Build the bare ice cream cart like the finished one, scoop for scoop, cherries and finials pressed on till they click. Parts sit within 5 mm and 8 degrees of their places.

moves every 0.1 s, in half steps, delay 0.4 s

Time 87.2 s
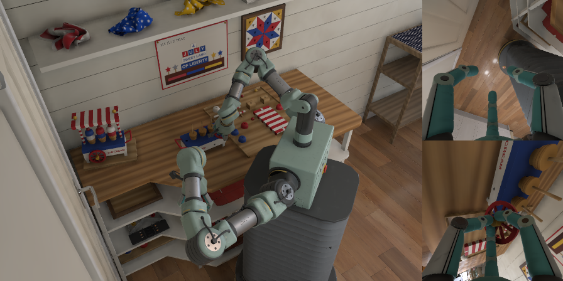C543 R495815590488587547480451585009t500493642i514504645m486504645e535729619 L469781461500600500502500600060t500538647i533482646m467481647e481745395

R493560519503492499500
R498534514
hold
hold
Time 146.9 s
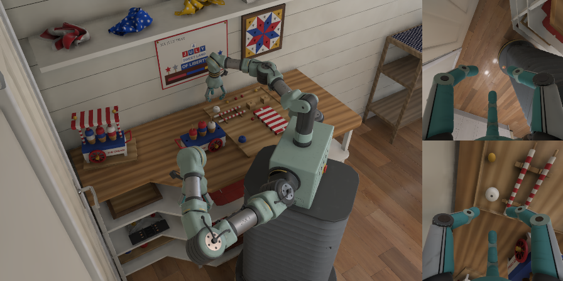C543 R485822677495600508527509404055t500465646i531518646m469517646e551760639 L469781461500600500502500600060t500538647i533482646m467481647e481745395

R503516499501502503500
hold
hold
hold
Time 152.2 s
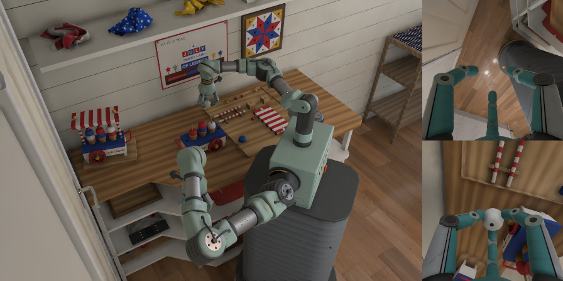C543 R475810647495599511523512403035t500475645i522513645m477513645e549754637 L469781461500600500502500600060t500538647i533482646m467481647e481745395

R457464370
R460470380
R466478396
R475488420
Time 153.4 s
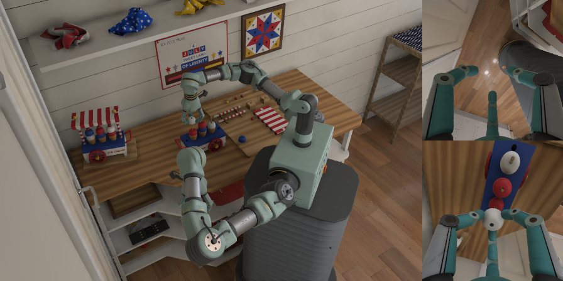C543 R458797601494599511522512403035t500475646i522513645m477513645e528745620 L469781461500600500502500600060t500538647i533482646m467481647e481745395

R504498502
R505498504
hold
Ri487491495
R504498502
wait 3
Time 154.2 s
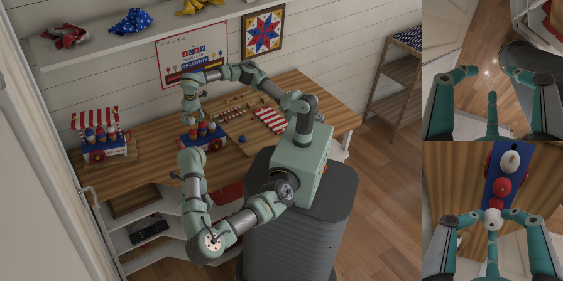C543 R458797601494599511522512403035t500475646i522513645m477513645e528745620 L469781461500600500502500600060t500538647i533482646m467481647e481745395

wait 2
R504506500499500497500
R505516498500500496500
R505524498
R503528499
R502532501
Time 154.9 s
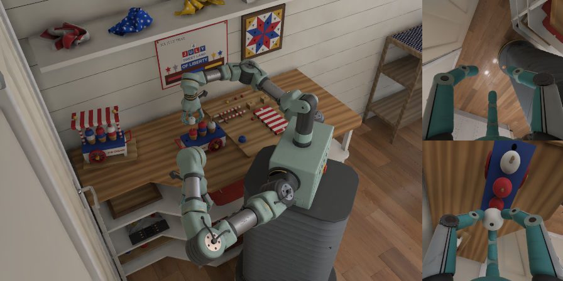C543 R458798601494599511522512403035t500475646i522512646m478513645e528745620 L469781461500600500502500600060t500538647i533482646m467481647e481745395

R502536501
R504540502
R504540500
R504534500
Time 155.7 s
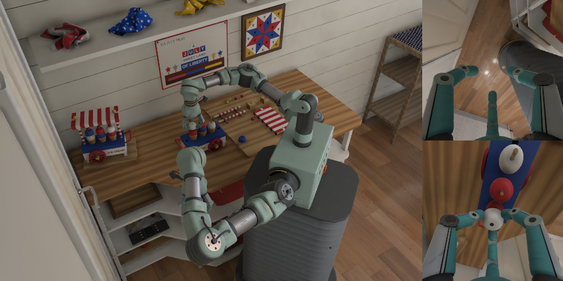C543 R458807600496599511523511403035t500475646i522512646m478513645e526750620 L469781461500600500502500600060t500538647i533482646m467481647e481745395

Rt500497500i503502500m497502500
R504500502t500497500
Ri502501500
Rt500498500i502501500m499501500
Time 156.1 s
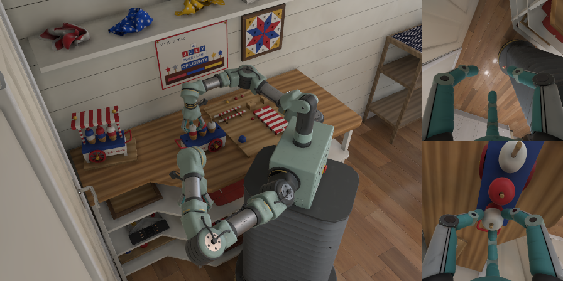C543 R458810600496599511523511403038t500473646i524513646m476513646e526752621 L469781461500600500502500600060t500538647i533482646m467481647e481745395

Rt500498500i502502500m498501500
Rm498501501
hold
hold
R504478502
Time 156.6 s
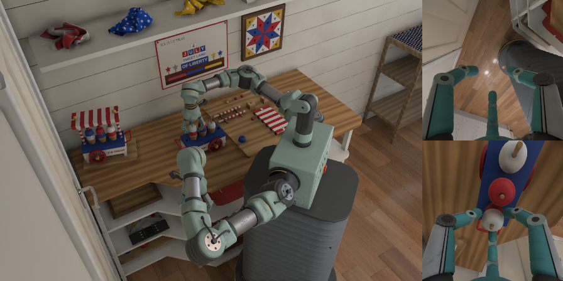C543 R458810601496599511523511403046t500469646i527515646m473515646e526753621 L469781461500600500502500600060t500538647i533482646m467481647e481745395

R504458502
R502434501t500499501
R503420499
R503414499
R504414500
R504428502
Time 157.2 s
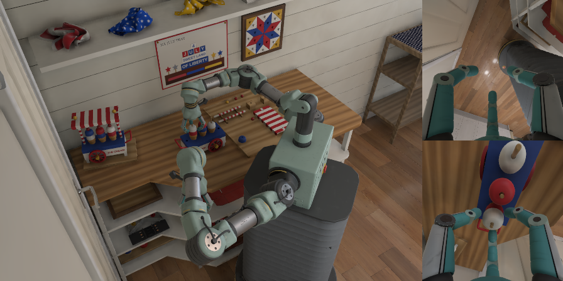C543 R458808601496599511523511403048t500468646i528516646m472516647e526751621 L469781461500600500502500600060t500538647i533482646m467481647e481745395

R504444502
R504466502
hold
hold
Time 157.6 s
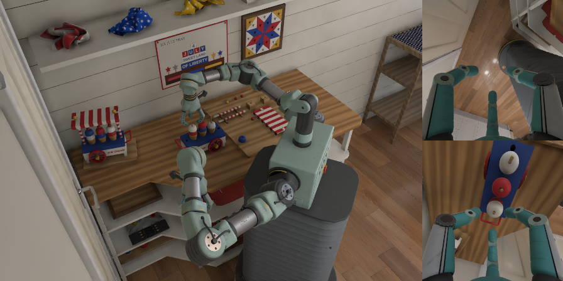C543 R458796600496599511523511403049t500467647i528516646m472516647e527744618 L469781461500600500502500600060t500538647i533482646m467481647e481745395

hold
hold
B500500501
B496496508
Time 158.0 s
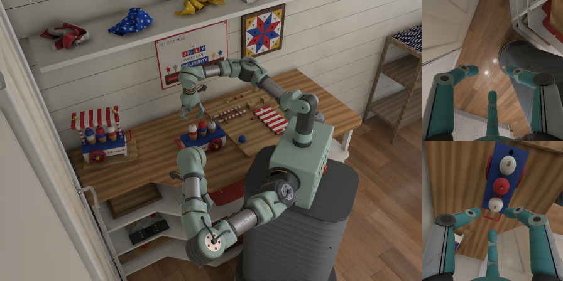C543 R458790601496599511523511403049t500467647i528516646m472516647e527739617 L469781461500600500502500600060t500538647i533482646m467481647e481745395

B489490522
B482482538
B476475552
B470469563
B466465571
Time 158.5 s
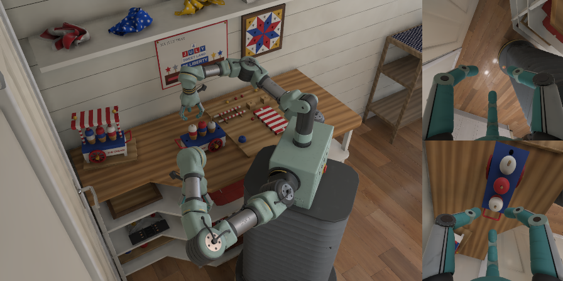C543 R458789600496599511523511403049t500467647i528516646m472516647e527739617 L470782460500600500501500600060t500538647i533482646m467481647e482745395

B465463575
R500500500 B466464575
B468466571
B472470563
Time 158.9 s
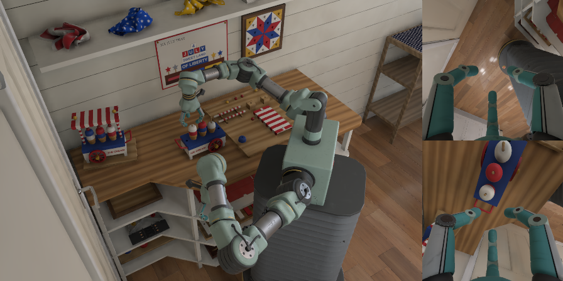C543 R458789588495599510536511408049t500467647i528516646m472516647e525739615 L489781451500600500487500599060t500538647i533482646m467481647e510745388

B476475552
B482482538
B490490522
hold
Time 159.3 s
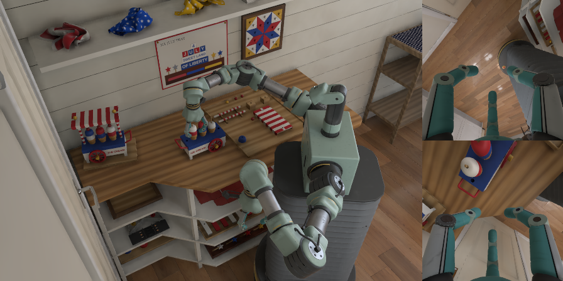C543 R462789570493599509555511417049t500467647i528516646m472516647e521739609 L521781442500600500467500594060t500538647i533482646m467481647e554745385

hold
hold
hold
hold
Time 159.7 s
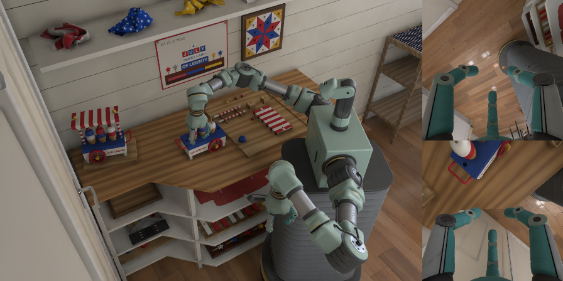C543 R466789560491599508564511424049t500467647i528516646m472516647e519739605 L539781441500600500456500590060t500538647i533482646m467481647e579745387

hold
hold
hold
hold
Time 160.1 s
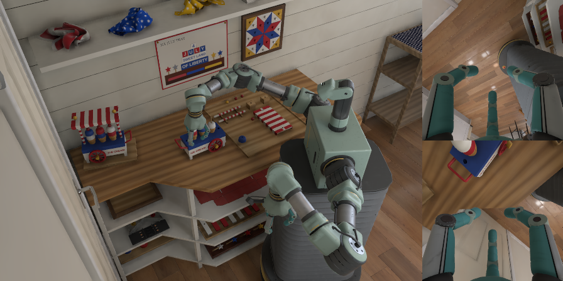C543 R464790559492599508564511424049t500467647i528516646m472516647e519739605 L538782440500600500456500590060t500538647i533482646m467481647e579745387

hold
hold
hold
hold
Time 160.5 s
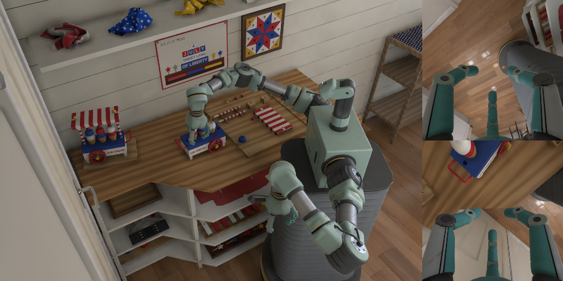C543 R465789560492599508564511424049t500467647i528516646m472516647e519739605 L539781440500600500456500590060t500538647i533482646m467481647e579745387

hold
R518498517t500497500i503502501m497502500
R536498536498500499500
R560508561i502501500
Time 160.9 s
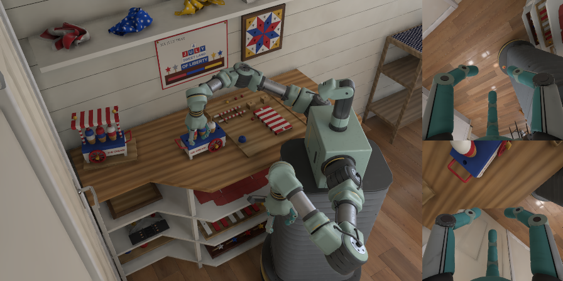C543 R465789560492599508564511424049t500467647i528516646m472516647e519739605 L539781440500600500456500590060t500538647i533482646m467481647e579745387

R579520581497498497500
R592534593497498497500
R596544597496498494500
R596550597495498496500
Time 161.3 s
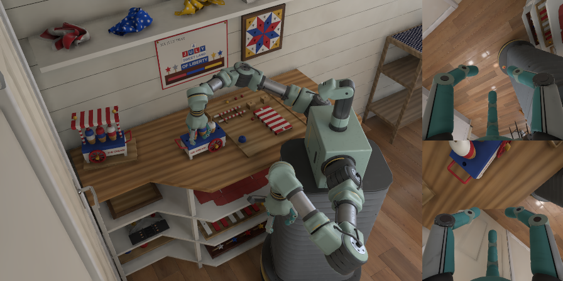C543 R467789561492599508564511424053t500465647i530517647m470517647e520739608 L539782440500600500456500590060t500538647i533482646m467481647e579745387

R595554595495498496500
R595558595497498497500
R596560593498498495500
R594564592498498495500
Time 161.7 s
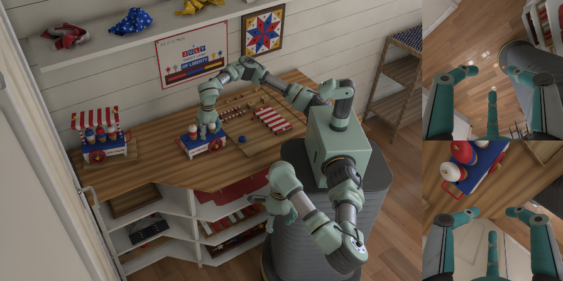C543 R479794574493600506565509425055t500464647i530518646m469518647e527742625 L539781440500600500456500590060t500538647i533482646m467481647e579745387

R592568591496498494500
R591572590
R588576587495498496500
R583580582497498497500
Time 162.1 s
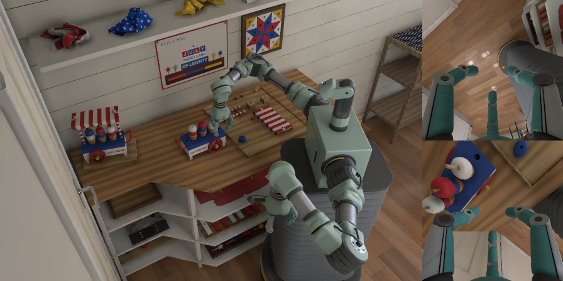C543 R493802588494600504566507425055t500464647i530518646m469518647e538749642 L539781440500600500456500590060t500538647i533482646m467481647e579745387

R579584576497498497500
R569582565497498497500
R555574552497498497500
R539560535
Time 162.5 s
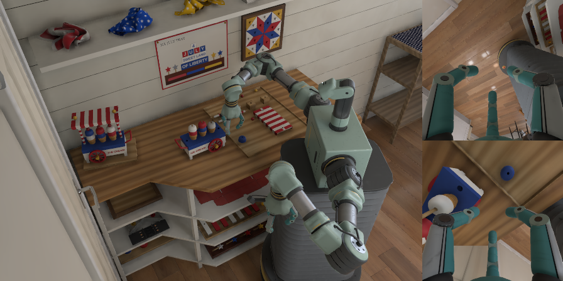C543 R507813602497600502567504426055t500464647i530518646m469518647e552757656 L539781440500600500456500590060t500538647i533482646m467481647e579745387

R527544523499498497500
R516526514
R508512506
hold
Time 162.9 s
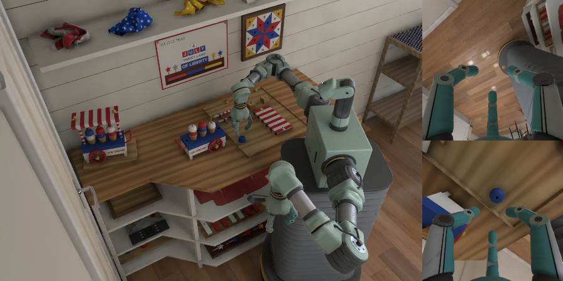C543 R517826612499600501568501426055t500464647i530518646m469518647e566765664 L539781440500600500456500590060t500538647i533482646m467481647e579745387

hold
hold
hold
hold
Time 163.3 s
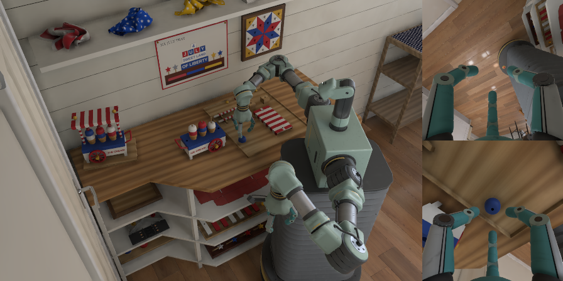C543 R521832615500600500568500427055t500464647i530518646m469518647e570768666 L539781440500600500456500590060t500538647i533482646m467481647e579745387

R501498498
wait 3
R502508501
R501520503
R501526503
R501524503
R501516503
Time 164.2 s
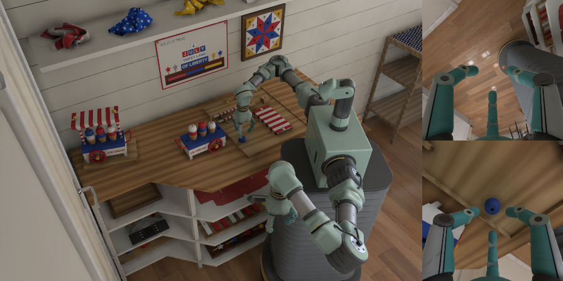C543 R521832615500600500568500427055t500464647i530518646m469518647e570768666 L539781440500600500456500590060t500538647i533482646m467481647e579745387

hold
hold
hold
R503498499
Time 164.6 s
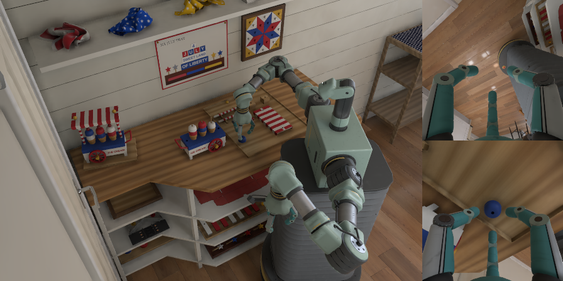C543 R520836616500600500568500427055t500464647i530518646m469518647e569769666 L539781440500600500456500590060t500538647i533482646m467481647e579745387

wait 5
R504510502
R504522502
R504534502498500499500
R504538502
R502534501
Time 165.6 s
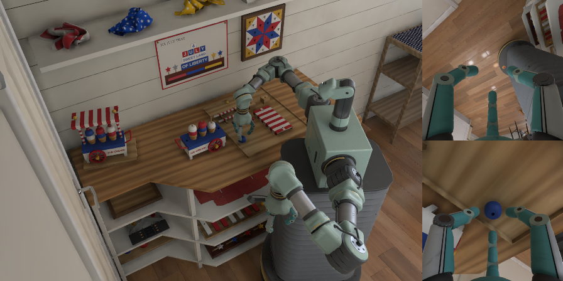C543 R520837616500600500568500427055t500464647i530518646m469518647e569769666 L539781440500600500456500590060t500538647i533482646m467481647e579745387

R502526501500500500500
hold
hold
hold
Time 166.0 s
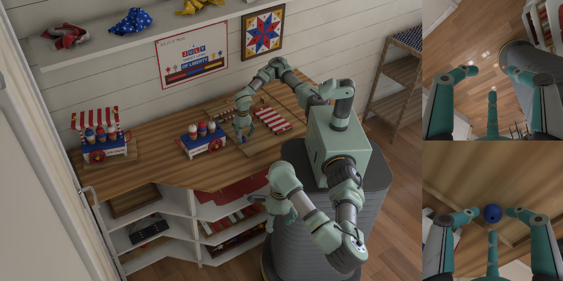C543 R521841616500600500568500427055t500464647i530518646m469518647e569771666 L539781440500600500456500590060t500538647i533482646m467481647e579745387

Rt500505500i497498500m504498500
Rt500512500i490494500m511494500
Rt500503499i497498499m503498499
Rt500507497i491495497m509495497
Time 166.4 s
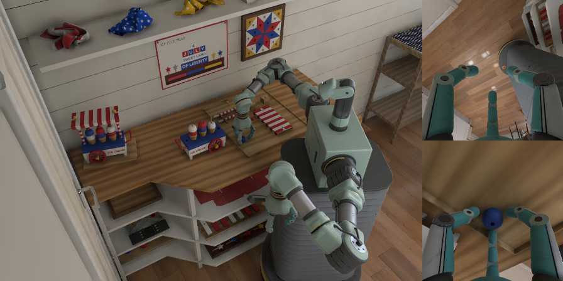C543 R521845616500600500568499427055t500464647i530518646m469518647e569772665 L539781440500600500456500590060t500538647i533482646m467481647e579745387

Rt500504500i496498500m504497500
Rt500505499i495497499m505497499
Rt500509497i490494496m510494496
Rt500513495i485491493m516491493
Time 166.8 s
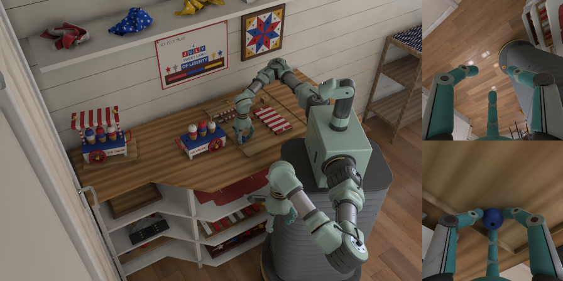C543 R521845616500600500568500427040t500472647i524514646m475514647e569772665 L539781440500600500456500590060t500538647i533482646m467481647e579745387

Rm515491493
hold
hold
R503476499
R500450500500498500500
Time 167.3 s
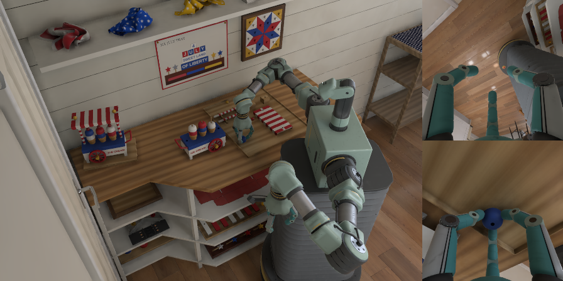C543 R521845616500600500568500427034t500475646i522513645m478513646e569772665 L539781440500600500456500590060t500538647i533482646m467481647e579745387

R492414498500494500500
R483388499500490500500e491458496
R467370496500486500500e476448489
R452364495500484500500
R435366492500484500500
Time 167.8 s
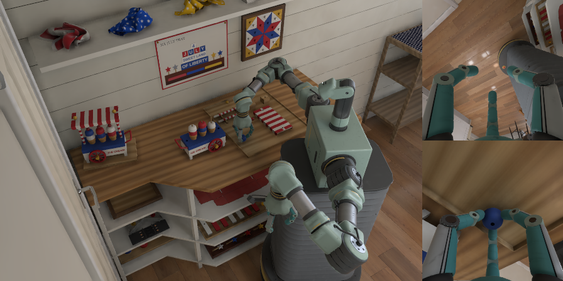C543 R521841616500600500569500427034t500475646i522513645m478513646e569771666 L539781440500600500456500590060t500538647i533482646m467481647e579745387

R422370493500482500500
R409376491500482500500
R400386491500482500500
R392398490502482501500
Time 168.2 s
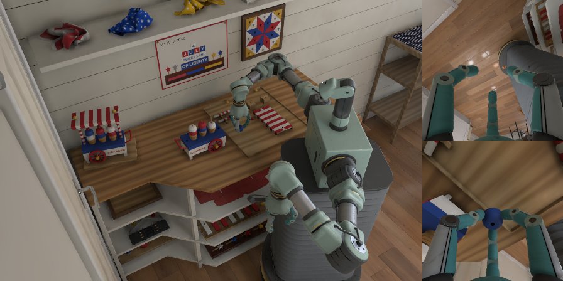C543 R515823616500600500574500432034t500475646i522513645m478513646e567764665 L539781440500600500456500590060t500538647i533482646m467481647e579745387

R389412488502484501500
R394438491502486501500
R407464492501488503500
R432494495499490502500
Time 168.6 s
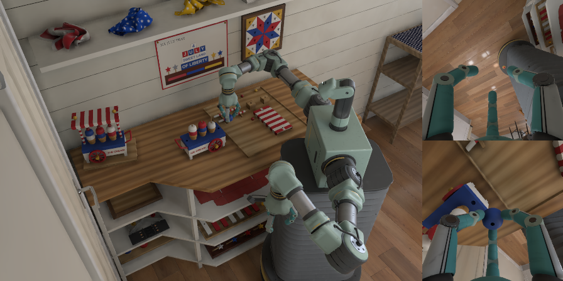C543 R501804615500600500580499439034t500475646i522513645m478513646e558755659 L539781440500600500456500590060t500538647i533482646m467481647e579745387

R460512497
R480516500
R494510499501498503500
hold
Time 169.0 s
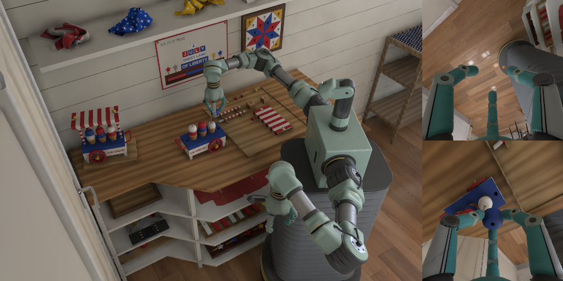C543 R485795613501600500584500446034t500475646i522513645m478513646e546747649 L539781440500600500456500590060t500538647i533482646m467481647e579745387

hold
hold
R502498501500500500500
hold
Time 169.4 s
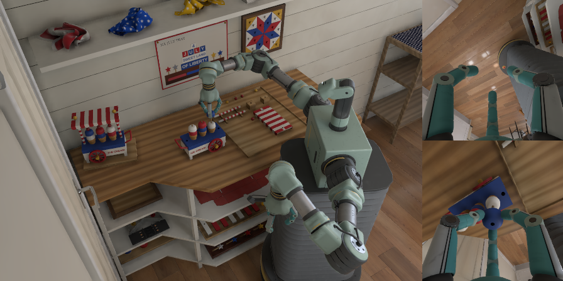C543 R481797613500600500585500448034t500475646i522513645m478513646e543748647 L539781440500600500456500590060t500538647i533482646m467481647e579745387

hold
Ri485492493m515492493
hold
hold
R504504500
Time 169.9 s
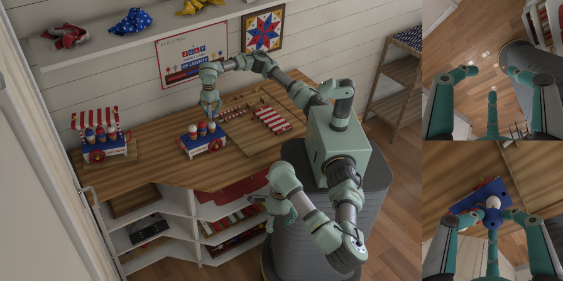C543 R481798613500600500585500448034t500475646i522513645m478513646e543748647 L539781440500600500456500590060t500538647i533482646m467481647e579745387

R505510503498500499500
R505518503
R505524503
R504530502
R504536502
R503540499
